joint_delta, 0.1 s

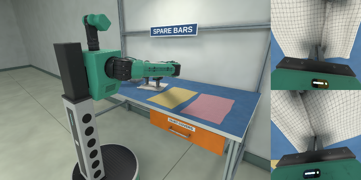R joints 80 18 -91 73 83 -84 -34, 682 -63 822, 0 0 -100, 100 -2 0, 8. L joints 79 19 -88 73 81 -85 -36, 683 77 822, -1 0 -100, -100 0 1, 8. Torso joints 581. Base. Camera -482 -887 1332, 67 65 -36, 69 -73 -5

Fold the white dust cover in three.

R500492502478500501486501 L500491502477500501486501 B500500500
